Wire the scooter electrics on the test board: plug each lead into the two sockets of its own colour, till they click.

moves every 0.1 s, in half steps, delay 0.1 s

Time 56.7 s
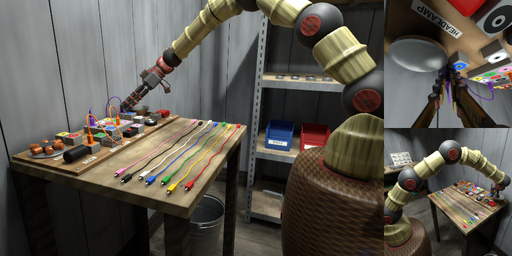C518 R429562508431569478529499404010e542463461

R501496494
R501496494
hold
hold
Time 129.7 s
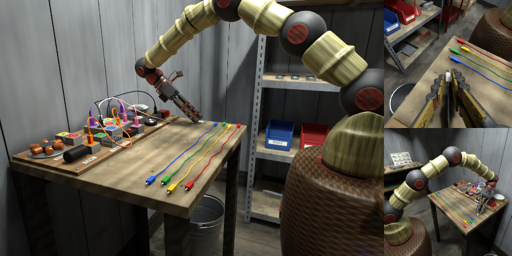C518 R501571497572569489507477403017e527470453

hold
R502500499500500500486
hold
hold
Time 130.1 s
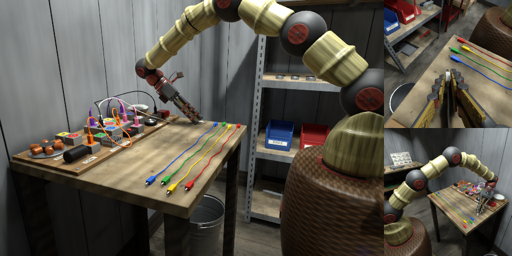C518 R501572497572569489507477403013e527471453

hold
hold
hold
hold
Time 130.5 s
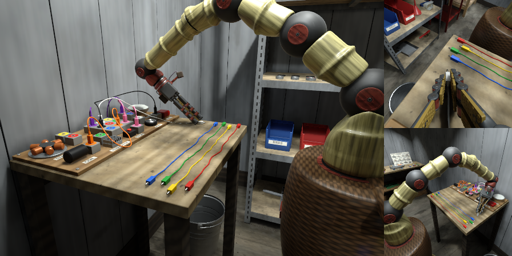C518 R501572497572569489507477403011e527471453

hold
R500488500500500510500
R498472501499500518500
R494444502499500531500
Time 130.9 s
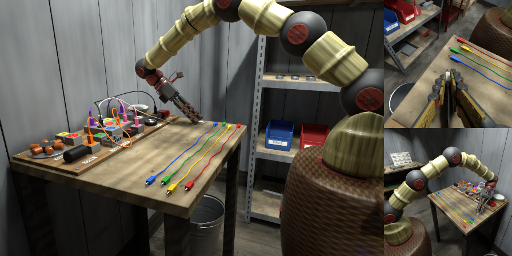C518 R501571497571570489507477403011e528470453

R485420504498500537500
R471412508498500540500
R460420511495500539500
R451430515495500539500
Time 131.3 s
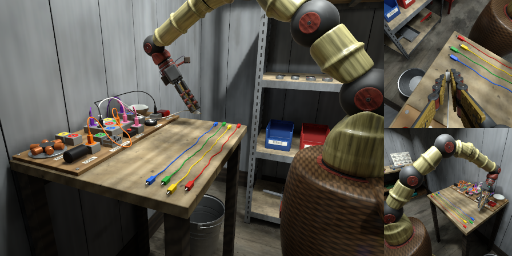C518 R498558498552584488513479403011e539455449

R445434517497500538500
R444442519497500538500
R438448518498500540500
R434456519496502541500
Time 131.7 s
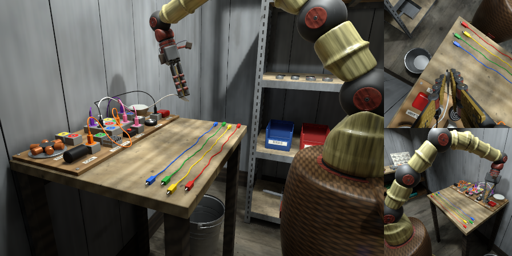C518 R486545501528595486518480404011e546448448

R431462518496502541500
R429468517496500541500
R427472511498500540500
R428474495498500540500
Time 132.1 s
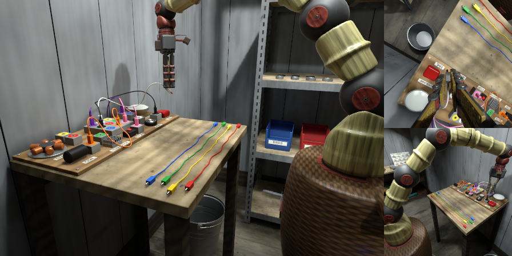C518 R472538505500599483523483404011e550446450

R430480476498500540500
R439490451496500541500
R448502437496502541500
R458522434496502541500
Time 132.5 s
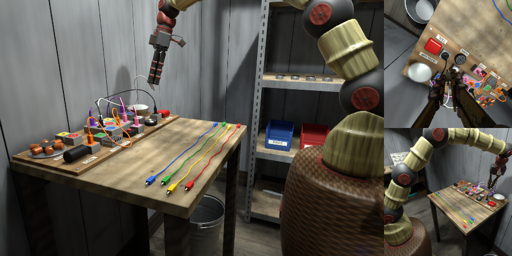C518 R458534502474595481527488404011e553443447

R466544440496500541500
R481570459495500539500
R494584476497500538500
R503580490497500532500
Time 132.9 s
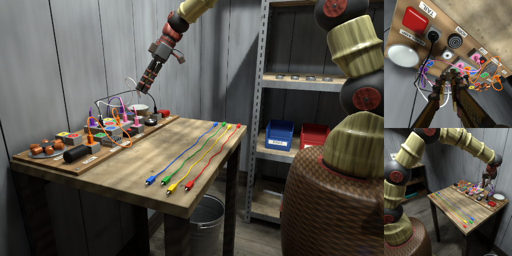C518 R450542490448583479529494404011e558439443

R506564495498500524500
R506542498498500514500
R505526496
R502510496
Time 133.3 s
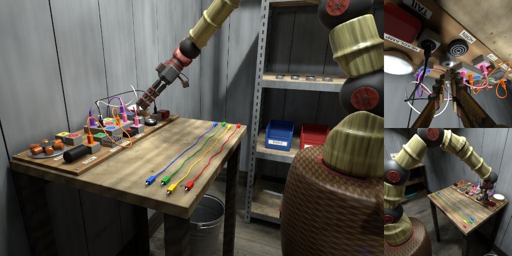C518 R450556490434572478529498404011e557443447

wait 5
Re486490508
Re486490508
Re486490508
Re486490508
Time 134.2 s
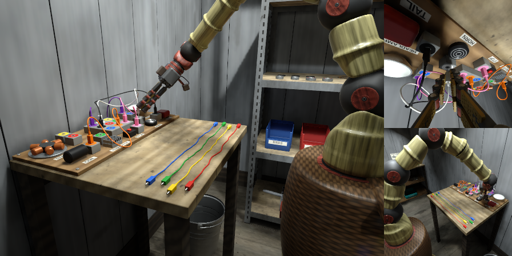C518 R450558489434572478529498404011e557444447

Re486490508
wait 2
R503500498
R502506496
R502510496
R500510497
R502512499
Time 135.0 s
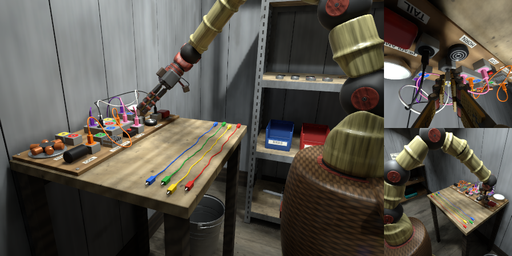C518 R450560489434571478529498404011e556445448

R502518499
R502524499
R502528499
R502534499
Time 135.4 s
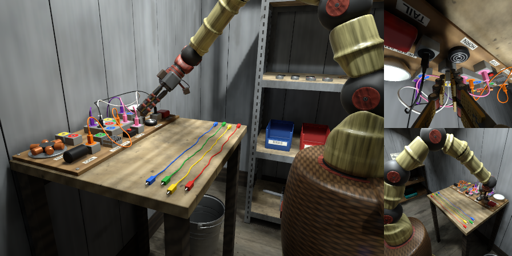C518 R450561489433571478530498405011e556446448

R500532497
R500534497
hold
hold
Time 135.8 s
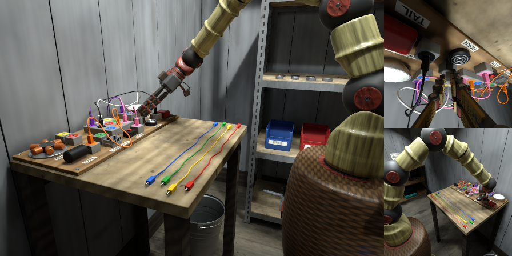C518 R450562489431569478530499405010e555447450

R500514497
R499498496
R499494496
hold
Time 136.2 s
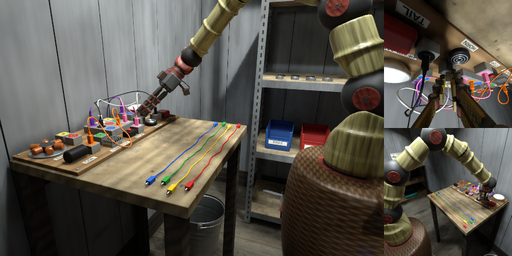C518 R450562489434571478530498405010e555446449

hold
R502496496501502502511
hold
R500496497500500500500
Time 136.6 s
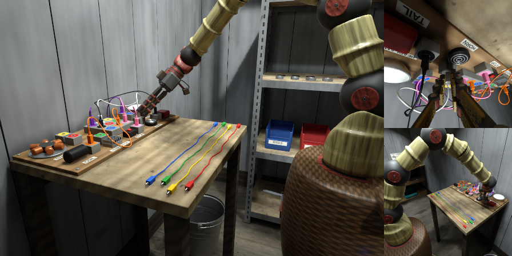C518 R450562489434572479529498404010e556446448

hold
R502496499
hold
R504494499
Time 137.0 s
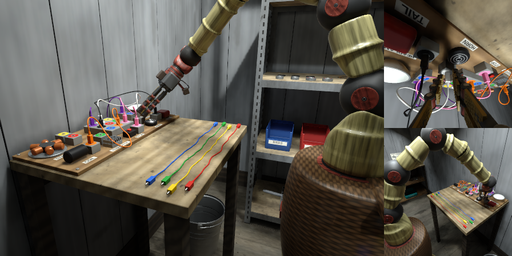C518 R450562489434572478529498404022e556445448

R506484501
R507472499500500500503
R504450499
R500436497
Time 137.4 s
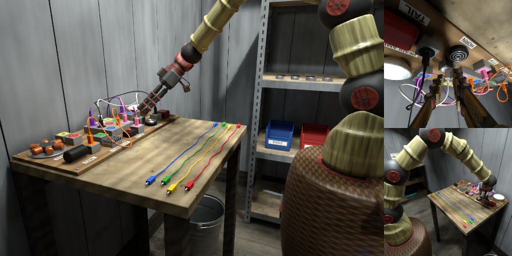C518 R451558489434572478529498404022e557444447

R491428495
R483430491
R483430485495506496500
R493434475489512493500
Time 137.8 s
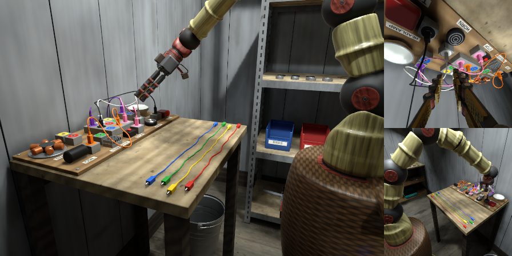C518 R448545488434572478529498404025e560440443

R507450457483518488500
R517470441479522486500
R521486433476524483500
R522496430475524484500
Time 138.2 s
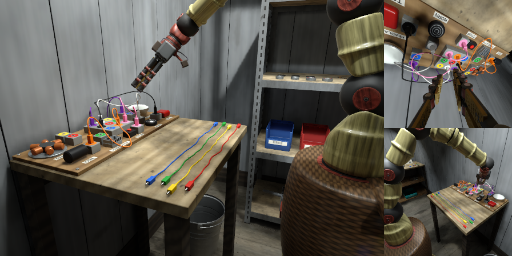C518 R450536479437575478514484402025e564434436

R520498428475524484500
R522498430475526484500
R522496430476526483500
R522498430476524483500
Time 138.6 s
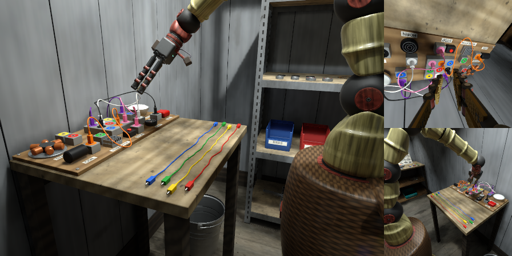C518 R454536465442578476493466406025e568430429

R522498430474524482500
R521498433474524482500
R521498433475524484500
R521502433476524483500
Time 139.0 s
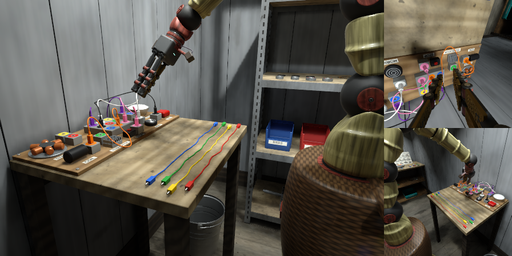C518 R458536449448581472470452418025e572427421

R521506433476524483500
R521510433474524482500
R521514436474524482500
R520518438475524484500
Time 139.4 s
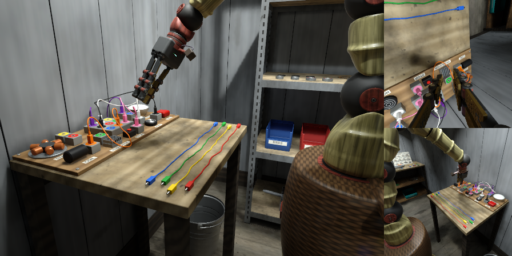C518 R462538436452581468452445432025e573425418

R520522438475524484500
R520522438475526484500
R520522438476526483500
R520522438476524483500
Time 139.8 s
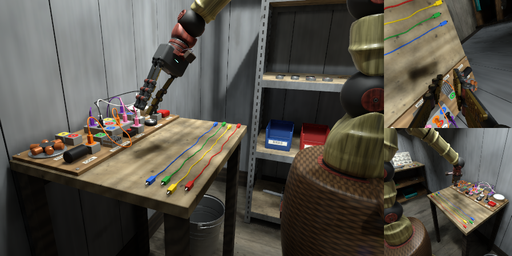C518 R465543424455581462434441452025e574425416

R519522440475524484500
R519522440475524484500
R519522440475524484500
R522524440475524484500
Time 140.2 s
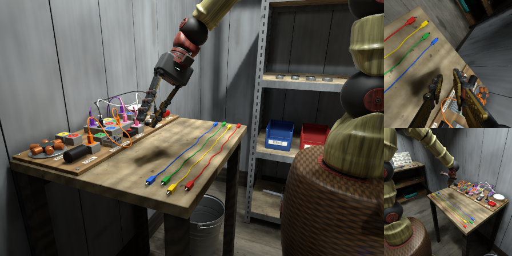C518 R469549411458579457421444475025e573425413

R522524440475526484500
R522524440475526484500
R519524440475524484500
R520526441475524484500
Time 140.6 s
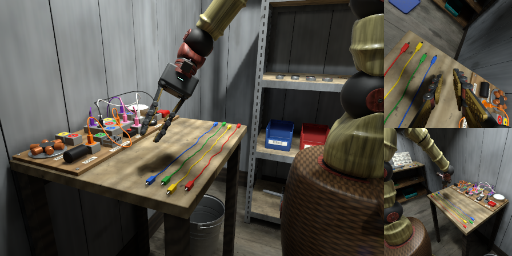C518 R473554398458576451412452500025e572426411

R519528442475524484500
R521532448475524481500
R516532459476524483500
R511530471475524484500
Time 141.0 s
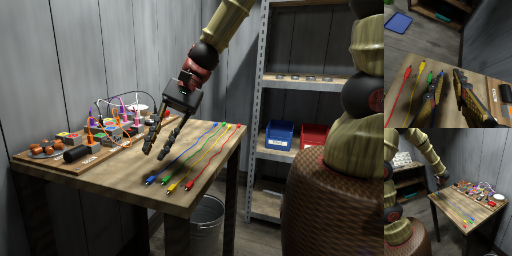C518 R476561386459573445409465523025e568428410

R508522484479522486500
R504512492484516489500
R505502496492508496500
hold
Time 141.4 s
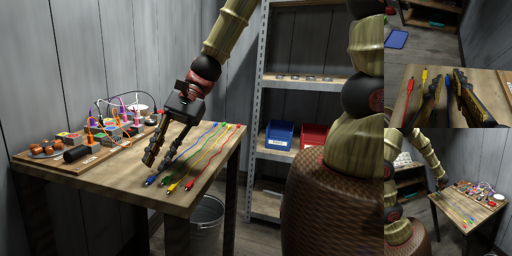C518 R477566383457569442411477539025e564430410

hold
R501496502500500500500
hold
hold
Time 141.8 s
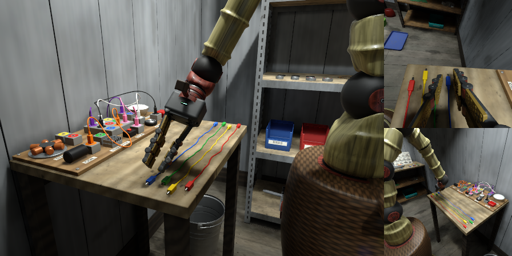C518 R477566383457569442411478540025e563430410

hold
hold
R504496502
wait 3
R499508506500500500492
R498518507500498500500
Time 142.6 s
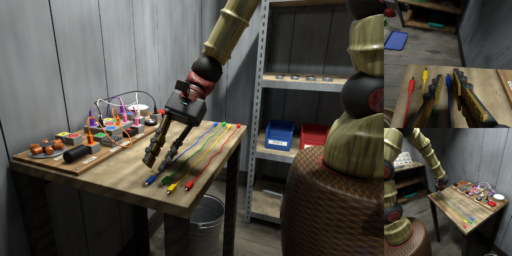C518 R477566383457569442411478540025e563430411

R496522505e466514509
R500518503e472512507
R503514500e478510504
R503512500e484510502
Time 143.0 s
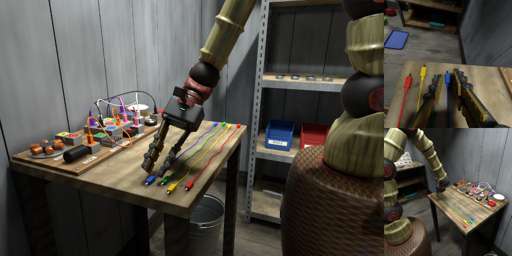C518 R476571384458569441410478539025e558433412

R503504500e488508501
Re493506501
R504496502500500500495
R503496500500500500483
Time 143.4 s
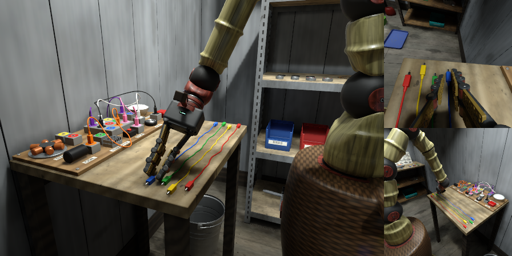C518 R476572384457569441411478539017e557434412

hold
R501498502
hold
hold
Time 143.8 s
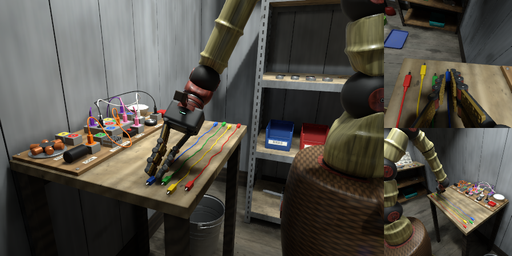C518 R476572384457569441411478539011e557434412

hold
hold
hold
R500486503508498501500
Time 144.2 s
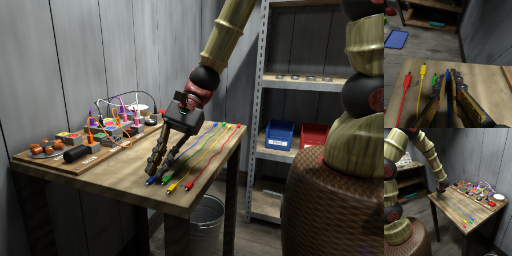C518 R476572384457569441411478539011e557434412

R496470505517492502500
R491444512525486503500
R486426521530484502500
R479422534532484503500
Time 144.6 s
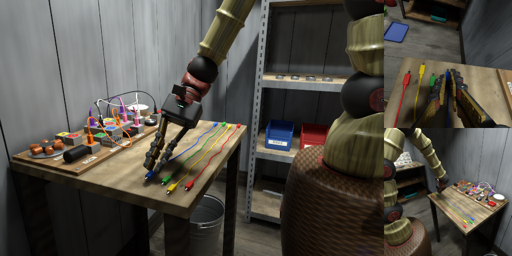C518 R475567385459574446409473532011e563430410

R472428542535484503500
R467436549535484503500
R463438554535484503500
R465442555535482503500
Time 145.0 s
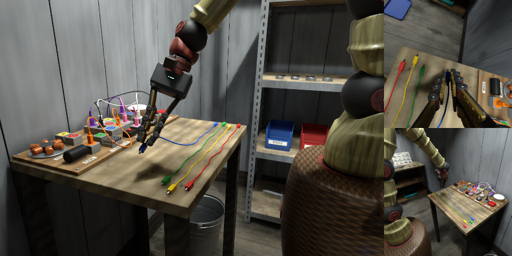C518 R469553393463585461407466514011e572424407

R465442555535482503500
R465444555535484503500
R463448557535484503500
R461458561535484503500
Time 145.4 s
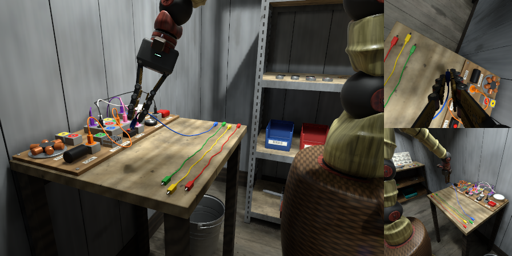C518 R462542404465591478407463493011e574422406

R460470566535484503500
R457480569535484503500
R458486570535482503500
R457490572536482505500
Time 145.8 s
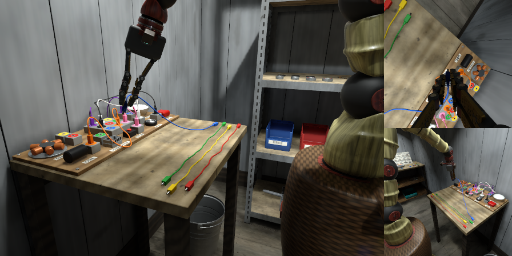C518 R452535419465594499410466471011e569424406

R457492572536484505500
R457494572536484505500
R460496572535484503500
R460498572535484503500
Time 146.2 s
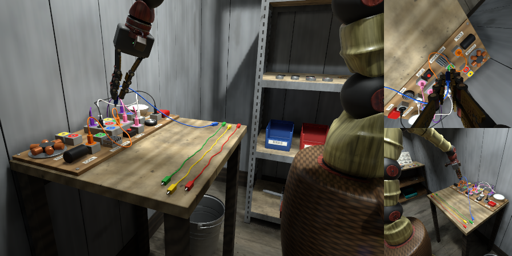C518 R443534431462591515415472455011e564426407

R460506572535484503500
R464526564536482505500
R471550553536482505500
R483568534535484503500
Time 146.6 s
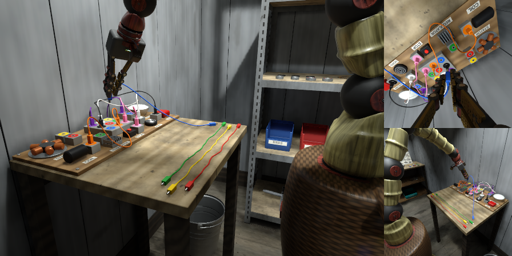C518 R435536446458585532422484440011e557429409

R494578518534484504500
R501576507528486503500
R505564504522488503500
R504544502513494500500
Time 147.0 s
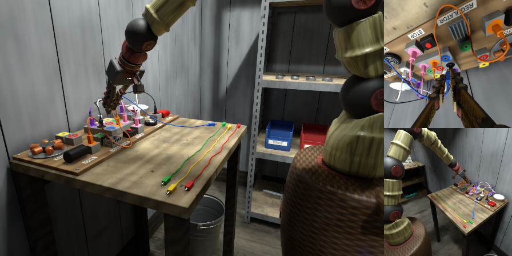C518 R431550451451575545430497429011e549435408

R504526502
R502510503
R504502502500500500500
hold
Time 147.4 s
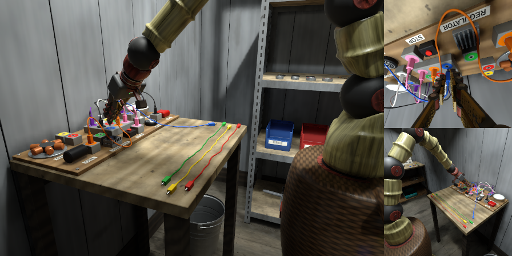C518 R431557451450572548432501427011e546438408

hold
R504500502
R504504505
R504506505
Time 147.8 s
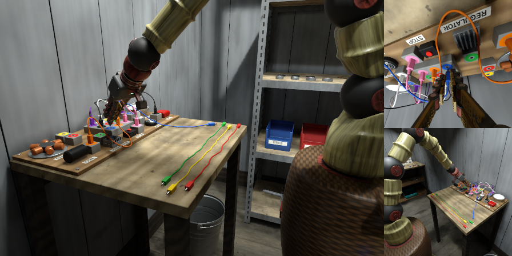C518 R432557451450572548432501427011e546438408

R504506502
R504506502
R503508500
R503512500
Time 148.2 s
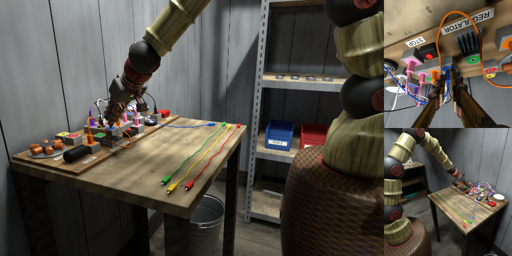C518 R432559451450572548432501427011e545439408

R503518500
R504522502
R504528502
R504532502
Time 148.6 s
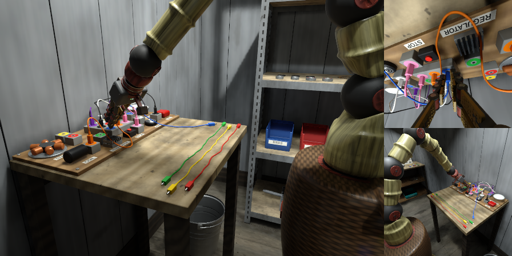C518 R432561451449571549432501427011e544440408

R504534502
R504536502
hold
hold
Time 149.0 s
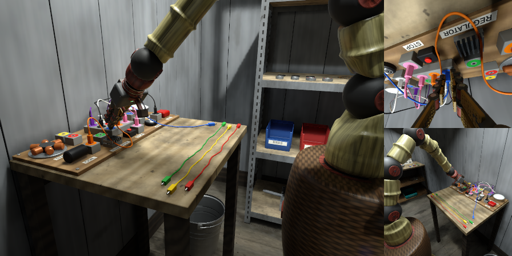C518 R432562451448569550431501427011e543442408

R502516503
R504500505
R504496505
hold
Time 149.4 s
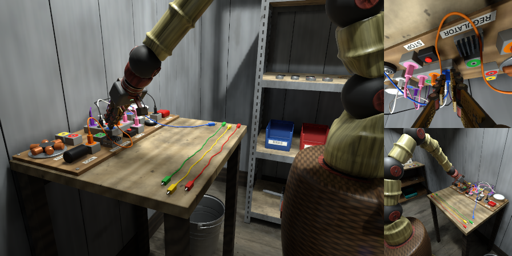C518 R432561451450572548431501427011e543441408

R504496502
hold
R504496502500500500511
hold
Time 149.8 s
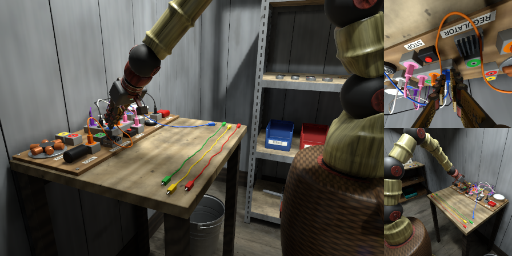C518 R432561451450572548432501427011e544440408

hold
hold
hold
hold
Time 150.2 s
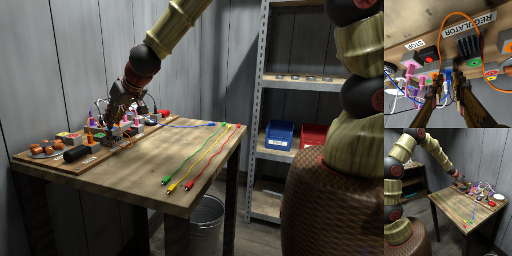C518 R432561451450572548432501427022e544440408

R503496500
R504484499
R508468497501500502503
R504444499
R501428504
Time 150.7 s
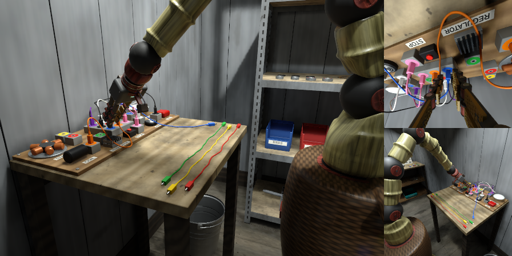C518 R432559451450572548432501427022e546439408

R491420512
R491422517499500498500
R507428522497496492500
R532438525493490485500
